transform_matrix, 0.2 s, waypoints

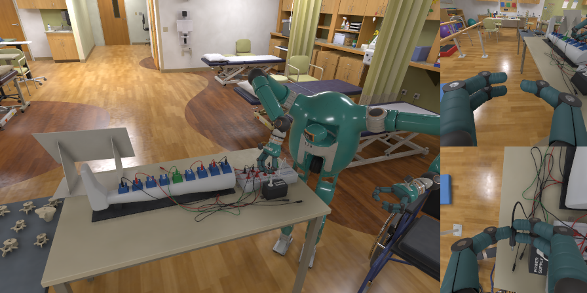R 544 -153 234, 37 -11 -92, -54 -83 -12, 2, tips 0 -11 129, 12 7 130, -12 8 130. L 524 310 252, 69 -67 -28, -70 -72 -1, 19, tips 0 19 130, 12 -17 130, -12 -17 130. Base. Camera 1488 156 912, -76 -44 -49, -51 86 2
right matrix: 0.754 -0.540 0.374 0.544 -0.540 -0.834 -0.113 -0.153 0.373 -0.116 -0.921 0.234; gripper: 0.002; thumb: 0.000 -0.011 0.129; index: 0.012 0.007 0.130; middle: -0.012 0.008 0.130
left matrix: 0.192 -0.697 0.691 0.524 -0.202 -0.717 -0.667 0.310 0.960 -0.012 -0.278 0.252; gripper: 0.019; thumb: 0.000 0.019 0.130; index: 0.012 -0.017 0.130; middle: -0.012 -0.017 0.130
base: 0.000 0.000 0.000

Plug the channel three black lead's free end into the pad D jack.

right matrix: 0.763 -0.416 0.495 0.568 -0.431 -0.898 -0.090 -0.203 0.482 -0.145 -0.864 0.255; gripper: 0.000; thumb: 0.000 0.006 0.116; index: 0.012 -0.006 0.121; middle: -0.012 -0.006 0.121
left matrix: 0.191 -0.697 0.691 0.524 -0.203 -0.717 -0.667 0.310 0.960 -0.012 -0.279 0.253; index: 0.012 -0.018 0.131; middle: -0.012 -0.017 0.131
